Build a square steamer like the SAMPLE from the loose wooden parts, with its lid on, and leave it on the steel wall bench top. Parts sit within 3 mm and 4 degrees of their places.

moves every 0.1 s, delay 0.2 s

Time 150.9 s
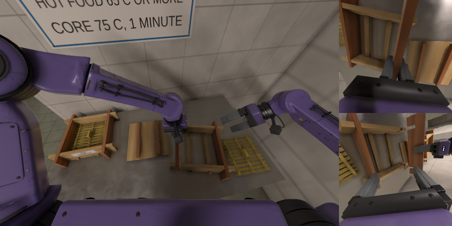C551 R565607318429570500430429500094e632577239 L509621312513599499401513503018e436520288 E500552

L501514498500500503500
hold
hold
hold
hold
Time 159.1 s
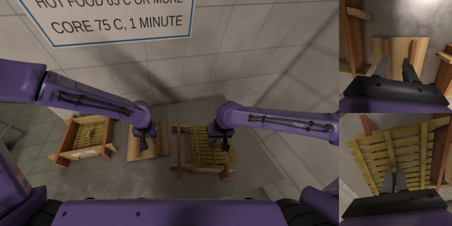C551 R548628309501600500400501502011e622553270 L474629309500600500400500504040e418517281 E500552

R486515502501501502500
hold
hold
hold
hold
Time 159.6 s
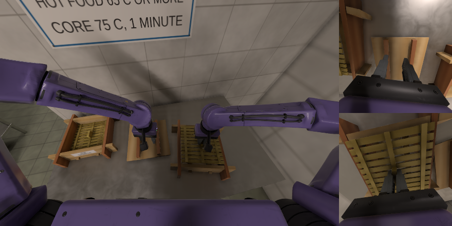C551 R538632310500600500400500504011e612549282 L474629310500600500400500504040e418517281 E500552

hold
hold
R501505500500500499500
R502511500
R501518500e499509506
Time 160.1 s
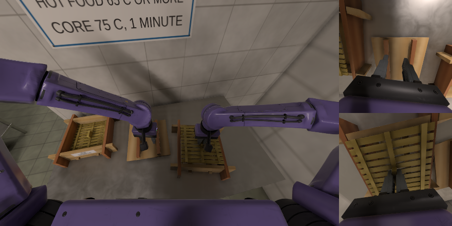C551 R538632310500600500400500504011e612549282 L474629310500600500400500504040e419517281 E500552

R500522500e499513507
R500524500
R500525500
R500525499
R500523499
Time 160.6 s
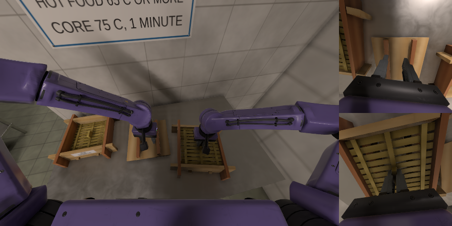C551 R538640310501600500400501504011e611552284 L474629310500600500400500504040e418517281 E500552

R500520499
R500515500
R500509500
hold
hold
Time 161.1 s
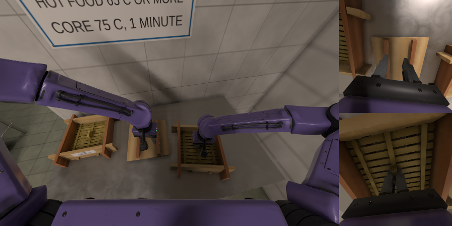C551 R538649310500600500400500504011e610556287 L474629310500600500400500504040e418517281 E500552

hold
R500502500500500500529 L489500500
R500500500 L477500500
R500490500e502499497 L460500500
R499476500 L448500500
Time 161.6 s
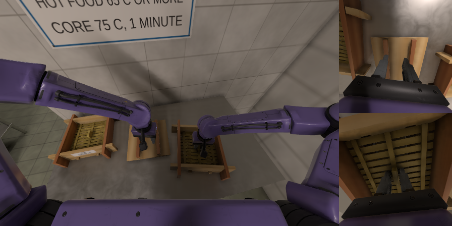C551 R538650310500600500400500504039e609556287 L472629310500600500400500504040e418517281 E500552

R495461501 L439500499e451507473
R488454503500499500500 L436499499e449510468
R471462508500498499500 L435500499e450513464
R454476514499496499505 L434500499e454515461
R441489518499495500500 L435501500e459516460
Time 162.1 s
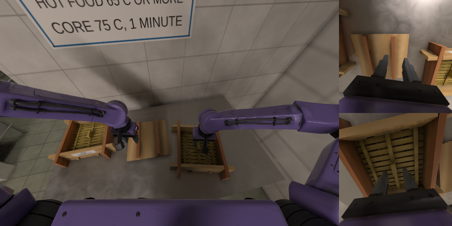C551 R536638311500600501400500504040e610552285 L450629310501600500400501504040e401519272 E500552

R436494520499495500500 L437501500e464516461
R435496519500495501500 L447501499e479508468
R435496519500495501500 L460500498e512481482
R436496519500495501500 L475499499e526472494
R437496520500494501500 L487498501e525476500
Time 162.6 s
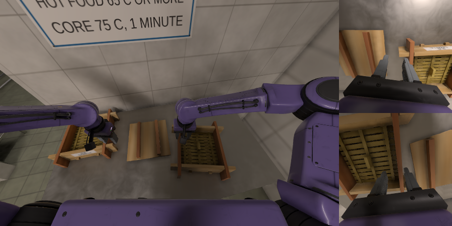C551 R513633318501600500400501497045e591547298 L426629309502600500400502504040e385525255 E500552

R437497520501494501500
R437501519501494501500e443514511
R448516515501495501500e453521509
R464533510500495501500e465529508
R482541506e479528506
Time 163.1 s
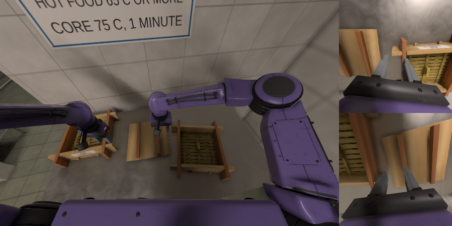C551 R487632326501600500401501489045e565550305 L421629309500600500400500504040e391518254 E500552

R494539504e489523504
R499526502501499501500e496516503
L500500500
hold
hold
